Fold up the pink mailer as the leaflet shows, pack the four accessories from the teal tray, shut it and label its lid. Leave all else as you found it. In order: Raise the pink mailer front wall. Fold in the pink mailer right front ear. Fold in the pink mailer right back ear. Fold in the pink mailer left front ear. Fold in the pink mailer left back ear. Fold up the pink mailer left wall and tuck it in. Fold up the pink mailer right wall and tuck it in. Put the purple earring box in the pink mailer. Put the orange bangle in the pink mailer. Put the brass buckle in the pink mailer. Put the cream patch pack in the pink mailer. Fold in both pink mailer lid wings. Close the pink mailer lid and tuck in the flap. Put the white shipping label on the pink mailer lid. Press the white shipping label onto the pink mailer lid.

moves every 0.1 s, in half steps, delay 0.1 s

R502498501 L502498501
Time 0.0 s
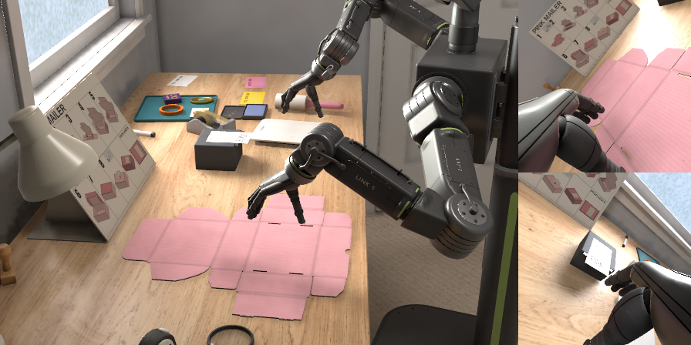C525 R528666701500600500409500541081t513490603i518589604m503589605r489590602l476588586e581605759 L507677581500600500591500459081t513510603i518411604m503410605r489410602l476412586e590666545

R502494501 L502494501
R502484501e498486499 L502484501e500484500
R503468500e498468499 L503468502e500468500
R504450501e500452500 L504450501e500452500
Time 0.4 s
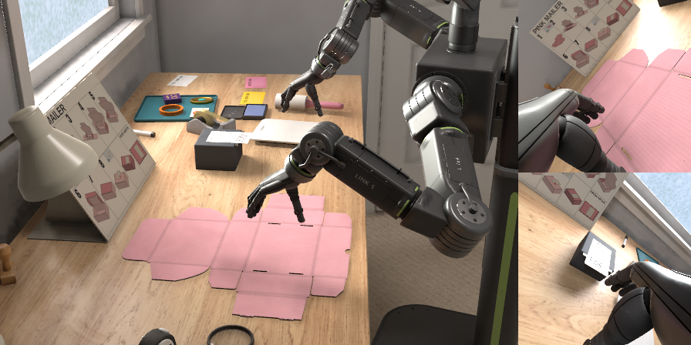C525 R527665701500600500409500541081t513490603i518589604m503589605r489590602l476588586e581605759 L507676581500600500591500459081t513510603i518411604m503410605r489410602l476412586e590665545

R504438501e503444500 L504436501e496444499
R503434502e503442500 L503432500e494444498
R502438501e500446500 L502438501e496446499
R502444501e498446499 L502444501e497446500
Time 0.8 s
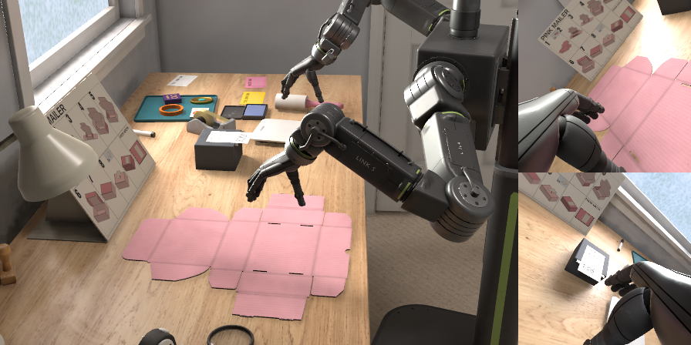C525 R528657701500600500409500541081t513490603i518589604m503589605r489590602l476588586e581596759 L508667581500600500591500459081t513510603i518411604m503410605r489410602l476412586e589657545

R502444501e498446499 L502444501e500444500
R502444501e498444499 L502442501e500444500
R504444501e498444499 L503442500e500442500
R504444501e498444499 L503442500e500442500
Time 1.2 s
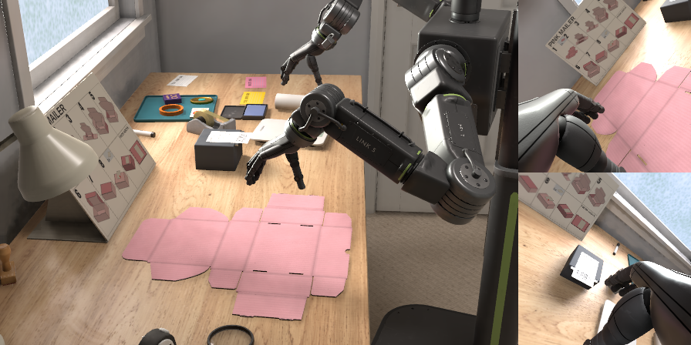C525 R527646701500600500409500541081t513490603i518589604m503589605r489590602l476588586e581587759 L507657581500600500591500459081t513510603i518411604m503410605r489410602l476412586e589648545

R504446501e498444499 L503444502e502444501
R502452501e496448499 L503452502e504446501
R502466501e496462499 L503466502e504458501
Re497480500
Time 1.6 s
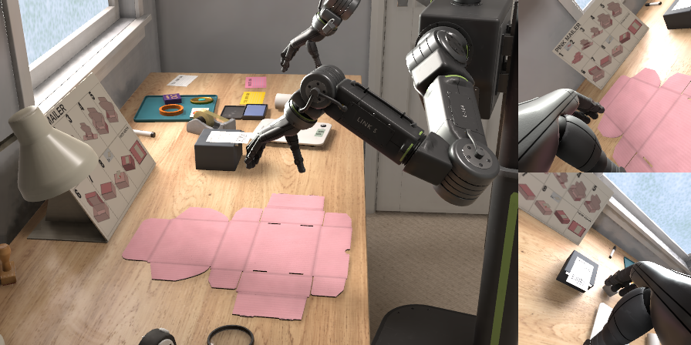C525 R528637701500600500409500541081t513490603i518589604m503589605r489590602l476588586e581577759 L507648581500600500591500459081t513510603i518411604m503410605r489410602l476412586e589638545

hold
hold
hold
B499502501
B497508504
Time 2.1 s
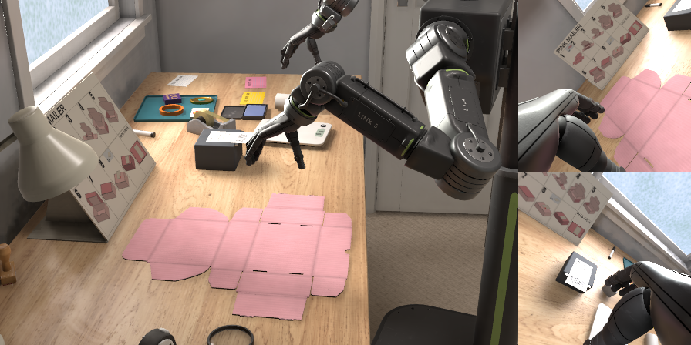C525 R527636701500600500409500541081t513490603i518589604m503589605r489590602l476588586e581575759 L507647581500600500591500459081t513510603i518411604m503410605r489410602l476412586e590635545

B494518508
L502500494 B490528513
B487537517
R501498491 B484545520
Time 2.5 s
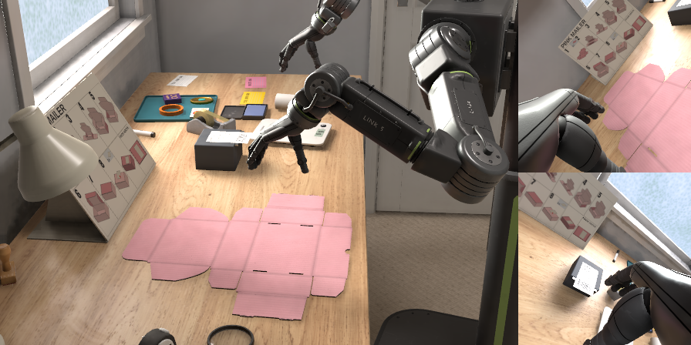C525 R526636692500600500408500539081t513490603i518589604m503589605r489590602l476588586e578575750 L509646572500600500592500461081t513510603i518411604m503410605r489410602l476412586e592635537

B482551523
B480556526
B478558527
B478559527
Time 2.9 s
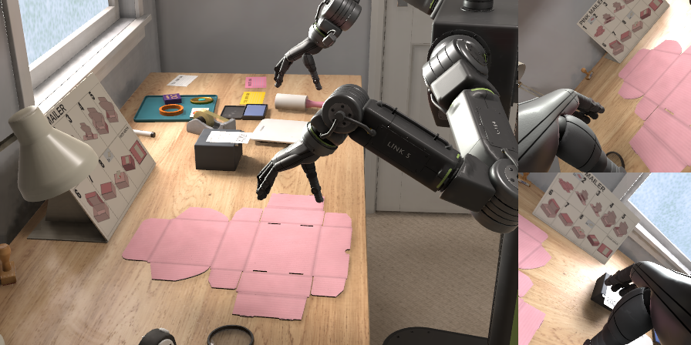C525 R522636661500600500405500532081t513490603i518589604m503589605r489590602l476588586e570575723 L513647540500600500595500468081t513510603i518411604m503410605r489410602l476412586e599635512

B479559527
B480557526
B481552524
B483546521
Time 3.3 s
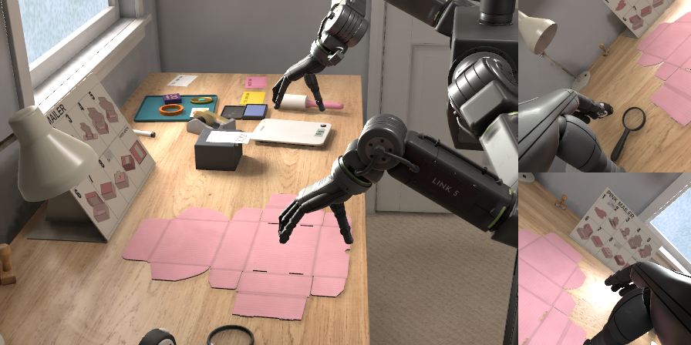C525 R521636625500600500403500525081t513490603i518589604m503589605r489590602l476588586e563575691 L522647503500600500597500475081t513510603i518411604m503410605r489410602l476412586e609635482

B486539518
B489530514
B493520509
B497510505
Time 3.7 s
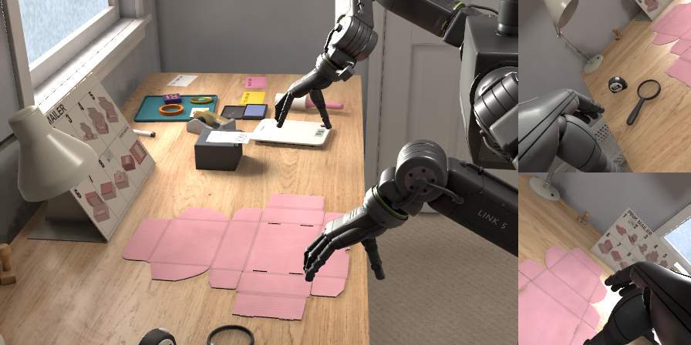C525 R522636600500600500402500519081t513490603i518589604m503589605r489590602l476588586e561575670 L530647479500600500598500481081t513510603i518411604m503410605r489410602l476412586e618635463

hold
hold
hold
hold
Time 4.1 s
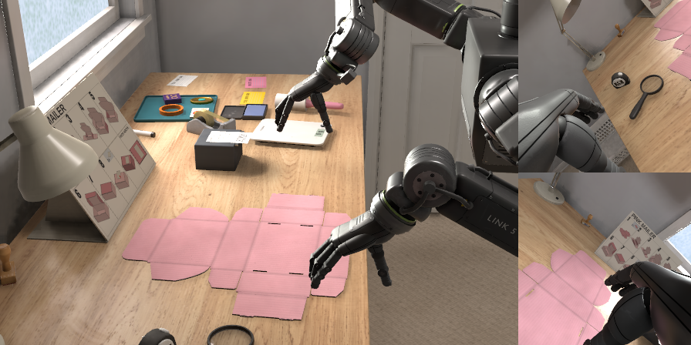C525 R522636598500600500402500518081t513490603i518589604m503589605r489590602l476588586e560575667 L530647477500600500598500482081t513510603i518411604m503410605r489410602l476412586e619635460

hold
hold
hold
hold
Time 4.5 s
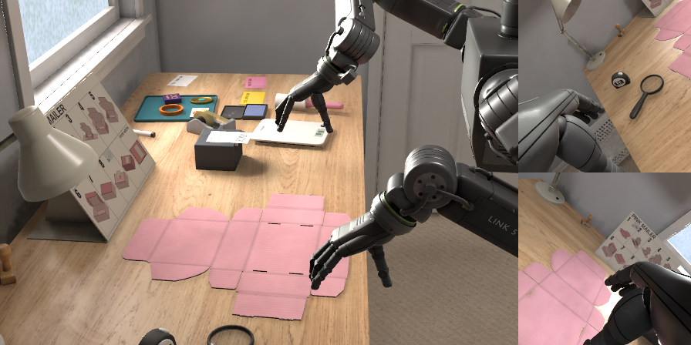C525 R522636597500600500402500518081t513490603i518589604m503589605r489590602l476588586e560575666 L531647476500600500598500482081t513510603i518411604m503410605r489410602l476412586e619635461

hold
Li501500500r500509501l500502501
Lm501500500r500536496l502520506
Li502500500m502500500r502553473l505545497
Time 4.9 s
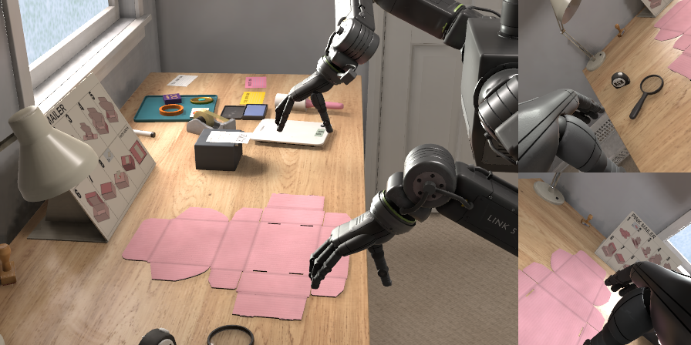C525 R522636597500600500402500518081t513490603i518589604m503589605r489590602l476588586e560575666 L530647476500600500598500482081t513510603i518411604m503410605r489412602l476413586e619635461

Lr502543457l506551473
Lr502519463l503531461
Ll502509469
Ll500500489
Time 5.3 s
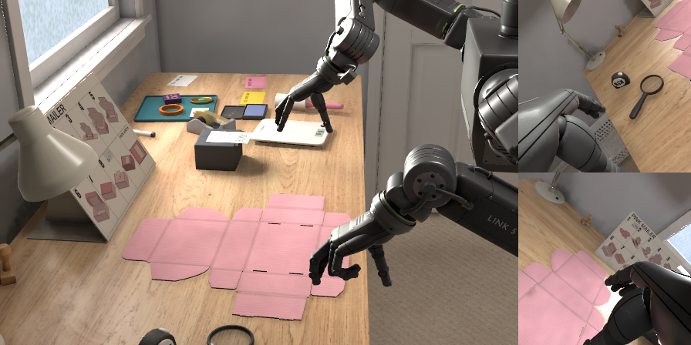C525 R522636597500600500402500518081t513490603i518589604m503589605r489590602l476588586e560575666 L531647476500600500598500482081t513510603i520411604m505410605r491467564l482468564e619635461

Lr500499496l501500496
Rm500499500
Ri498500500m500484499r500491501l500498501
Ri496500500m500463488r500464495l502480506
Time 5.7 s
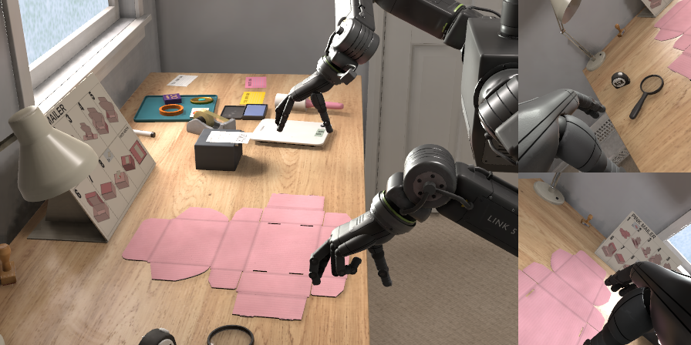C525 R522636597500600500402500518081t513490603i518589604m503589605r489590602l476588586e560575666 L530647476500600500598500482081t513511603i520411604m505410605r491466556l482468551e619635461

Ri496500500m501454468r502447473l505455497
Ri497500500m502466464r502458456l506449473
Rm501485474r502481463l503469461
Rm501496489l502491469
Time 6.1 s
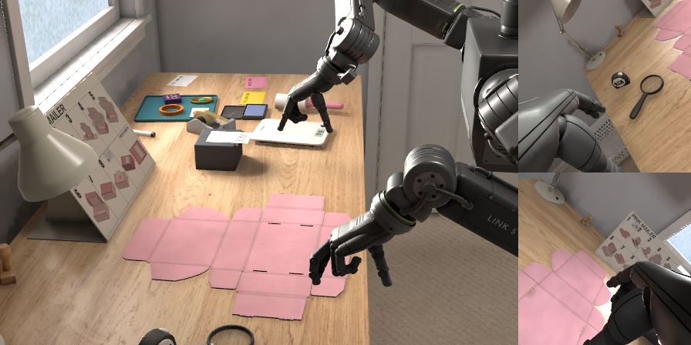C525 R522636597500600500402500518063t513490603i514589604m504540576r491536576l481541582e560575666 L530647476500600500598500482081t513511603i520411604m505410605r491466556l482468550e619635461

Rm500499494l500500489
Rr500501496l501500496
R503500500r500501497
R503504495500496500500r500500499
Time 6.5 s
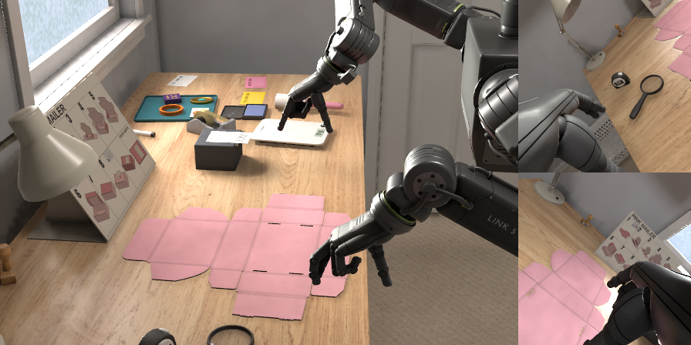C525 R522636597500600500402500518061t513489603i513589604m505536564r491533558l482532552e560575666 L530647476500600500598500482081t513511603i520411604m505410605r491466556l482468550e619635461

R505512489498492499500r500500499e490522500
R507522483496486499500e485540504
R511532474494480498500e480560508
R513542465491474499500e477576508
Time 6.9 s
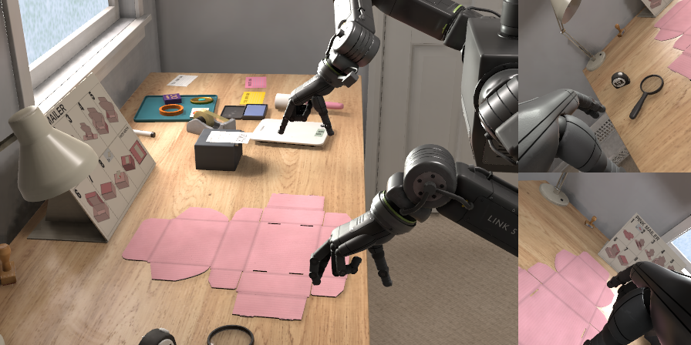C525 R522638596501600500401501515061t513489603i513589604m505536563r492533555l482532550e559578666 L531647476500600500598500482081t513511603i520411604m505410605r491466556l482468550e619635461

R517548455487468501500e477594508
R521552449484466501500e479614509
R525552447480464503500e485632507
R526552445478466507500e494648508
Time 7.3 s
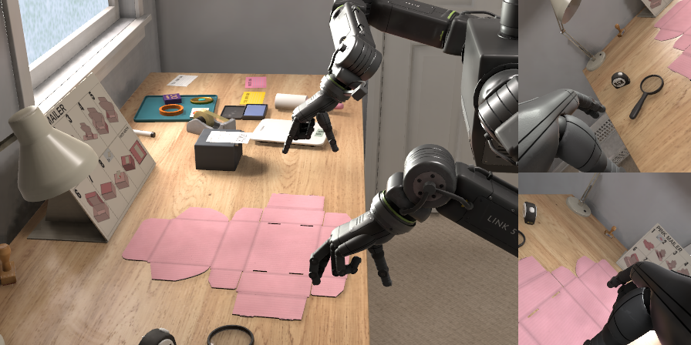C525 R524645588502600494400501498061t513489603i513589604m505536563r492533555l482532550e555592667 L530647476500600500598500482081t513511603i520411604m505410605r491466556l482468550e619636461

R527552448474468509500e509660509
R526548452474472513500e524670504 Le499500502
R525546461472478515500e544678504
R522544472473484518500e563678498
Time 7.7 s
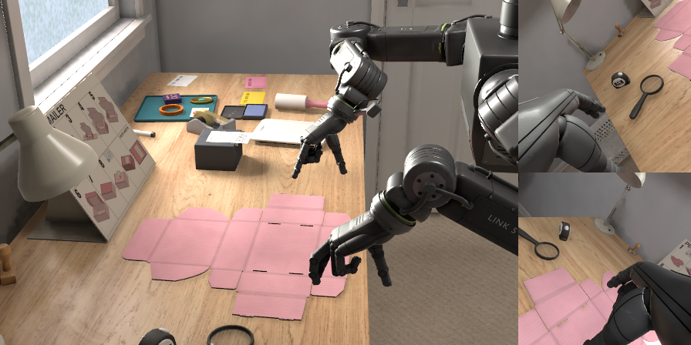C525 R528654579500598481402496479061t513489603i513589604m505536563r492533555l482532550e555617668 L530647476500600500598500482081t513511603i520411604m505410605r491466556l482468550e619635460

R518546485475492519500e583674497
R515546503478502521500e602664494
R512550521485510521500e619654491
R514554536491516520500e634640487
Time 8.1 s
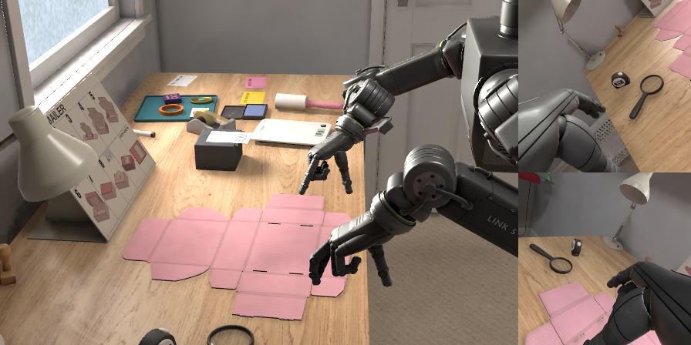C525 R531661575492594467405483474061t513489603i513589604m505536563r492533555l482532550e567645668 L530647476500600500598500482081t513511603i520411604m505410605r491466556l482468550e619636461

R515560552499522519500e644622484
R520564565507526515500e651602484
R525568576514528512500e652584482
R532568583519528508500e650564481
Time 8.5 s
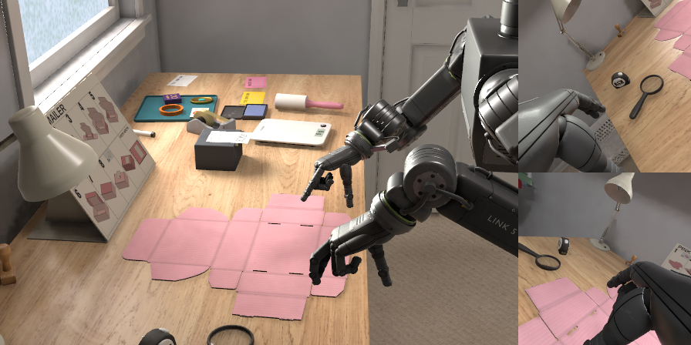C525 R532670582479592466405473484061t513489603i513589604m505536563r492533555l482532550e589667666 L531647476500600500598500482081t513511603i520411604m505410605r491466556l482468550e619635461

R538566585523526506500e643548481
R542562583525524503500e632532483
R544556577526522501500e618520482
R543550572526520498500e602512484
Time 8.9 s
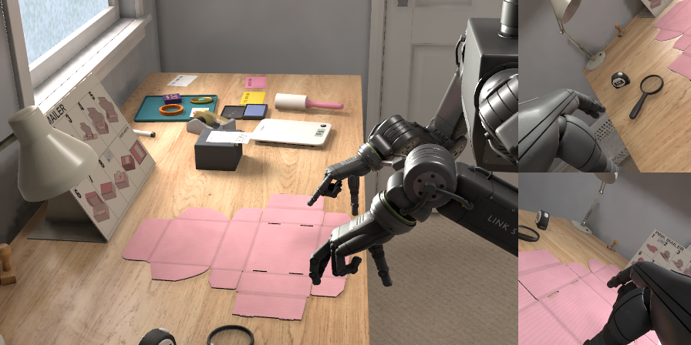C525 R537681596472594480405471495061t513489603i513589604m505536563r492533555l482532550e613676663 L531647476500600500598500482081t513511603i520411604m505410605r491466556l482468550e619635461

R539540562524516497500e585506487
R534530549521512498500e567502488
R526520536516508499500e547500492
R517512522e528498495
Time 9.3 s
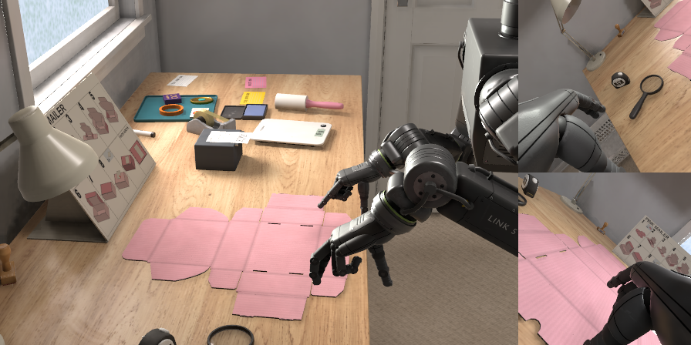C525 R544689607472596495404472500061t513489603i513589604m505536563r492533555l482532550e628677661 L531647476500600500598500482081t513511603i520411604m505410605r491466556l482468550e619636461

hold
R504502505503502500500
R500502503
hold
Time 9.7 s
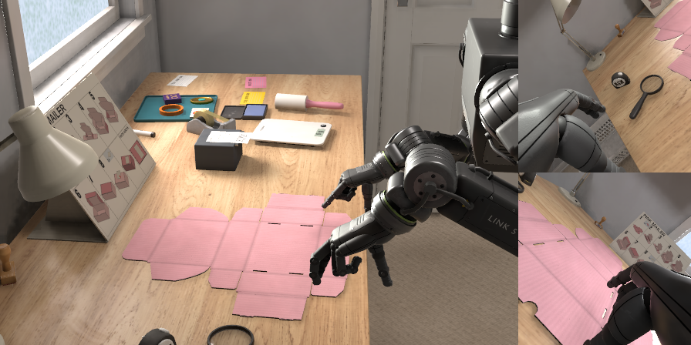C525 R546690609472596500404472501061t513489603i513589604m505536563r492533555l482532550e632677661 L531647476500600500598500482081t513511603i520411604m505410605r491466556l482468550e619635461

hold
hold
L500500503
L497504508503502500500
L491510516506504502500e493510503
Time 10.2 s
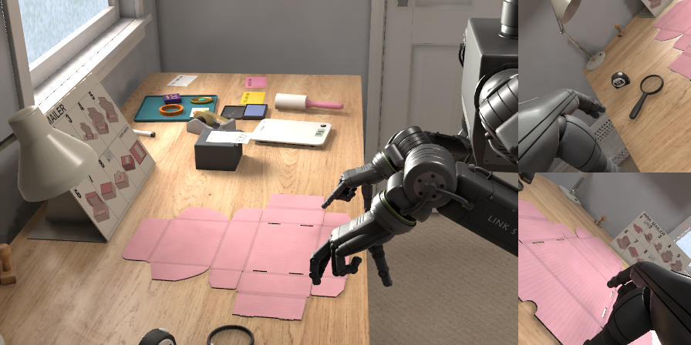C525 R546690609472596501404472501061t513489603i513589604m505536563r492533555l482532550e632677660 L531647476500600500598500482081t513511603i520411604m505410605r491466556l482468550e619635461

L486518527509506501500e487518505
L480524539513510502500e479528509
L473532552519514501500e472534512
L467536567523516502500e462540515
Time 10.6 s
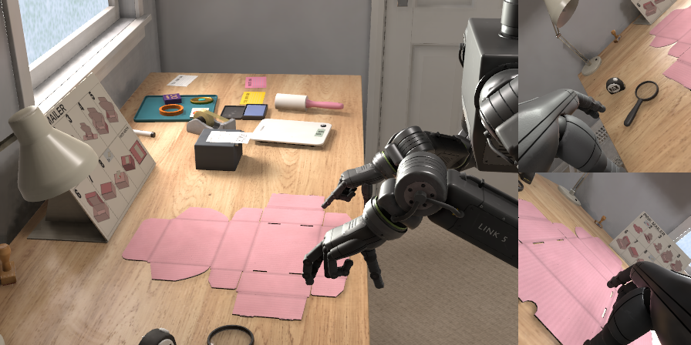C525 R546690609472596501404472501061t513489603i513589604m505536563r492533555l482532550e632677660 L528650481500600506597501478081t513511603i520411604m505410605r491466556l482468550e617638461

L461540583525520503500e456544518
L455540598527524504500e446548521
L451538615528528505500e437550527
L448534632528532505500e427550531
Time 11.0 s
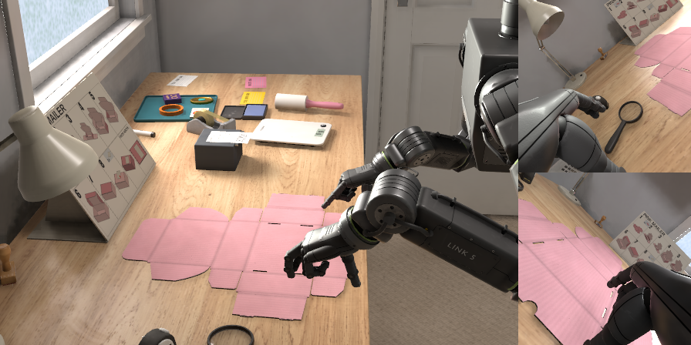C525 R546690609472596501404472501061t513489603i513589604m505536563r492533555l482532550e632677660 L521657495501598520594506467081t513511603i520411604m505410605r491466556l482468550e610644464

L449528650528536505500e417546535
L453522665528540505500e407542538
L459514677527544507500
L466508684524546507500e397526545
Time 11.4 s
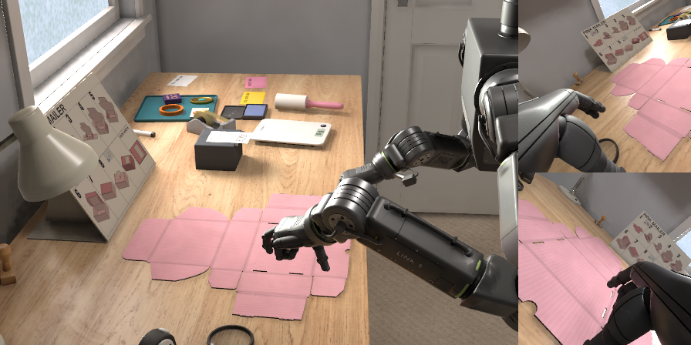C525 R546690609472596501404472501061t513489603i513589604m505536563r492533555l482532550e632677660 L513662520505594534585514449081t513511603i520411604m505410605r491466556l482468550e596652469

L478502688519548508500e393514547
L490498688515550510500e391502548
L500496684509552511500e388490548
L513498673505550511500e389478547
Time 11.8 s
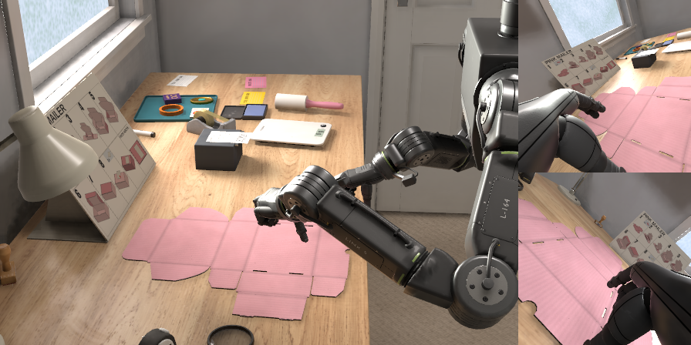C525 R546690609472596501404472501061t513489603i513589604m505536563r492533555l482532550e632677660 L509663551512590541567523430081t513511603i520411604m505410605r491466556l482468550e578655476

L520502659496548512500e392464546
L527508639492546511500e398452543
L529516618486544512500e405442541
L528524596482540515500e413434537
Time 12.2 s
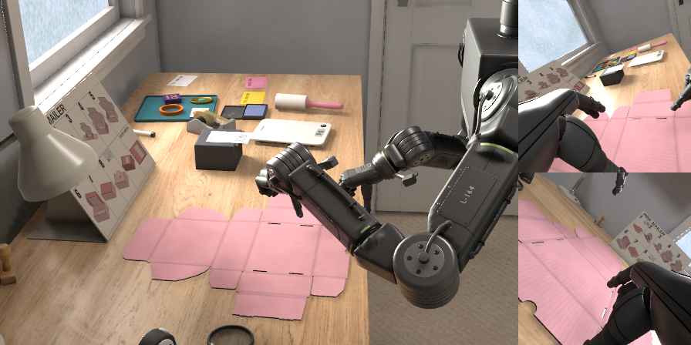C525 R546690609472596501404472501061t513489603i513589604m505536563r492533555l482532550e632677660 L512664576518592535543524413081t513511603i520411604m505410605r491466556l482468550e560650484

L524532573478536517500e421428532
L519536550474530516500e430424529
L511540530472526515500e439424528
L503540510472522515500e448424525
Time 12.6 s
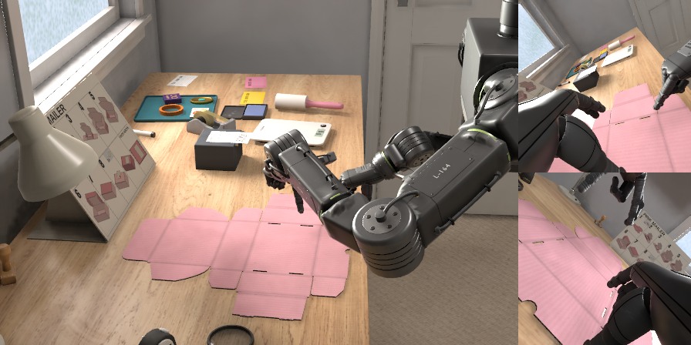C525 R546690610472596501404472501061t513489603i513589604m505536563r492533555l482532550e632677660 L516670588515597519523515404081t513511603i520411604m505410605r491466556l482468550e546639490

L495538494472518515500e459426517
L487534484474514516500e465428515
L484530477475510514500e472436515
L482526473478506511500e479440509
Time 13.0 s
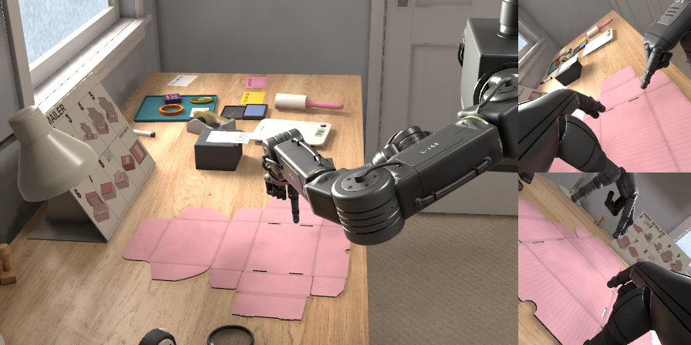C525 R546690610472596501404472501061t513489603i513589604m505536563r492533555l482532550e632677660 L514676587508600502512501401081t513511603i520411604m505410605r491466556l482468550e539626494

L482520473481504509500e484452508
L484514474484504508500e489460505
L488508479490502508500e493470503
L492504487494502505500
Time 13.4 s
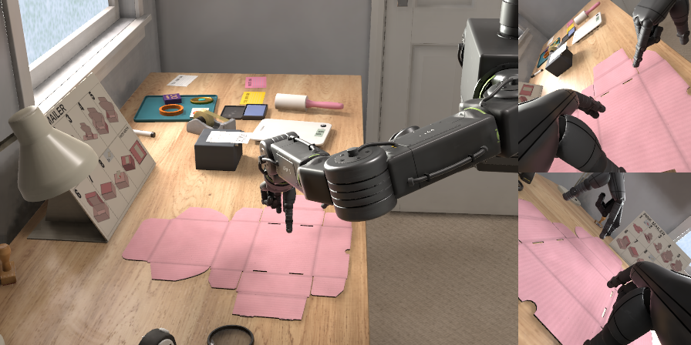C525 R546690610472596501404472501061t513489603i513589604m505536563r492533555l482532550e632677660 L511680582503600492510492401081t513511603i520411604m505410605r491466556l482468550e536618495

L497502493496500502500
hold
hold
hold
hold
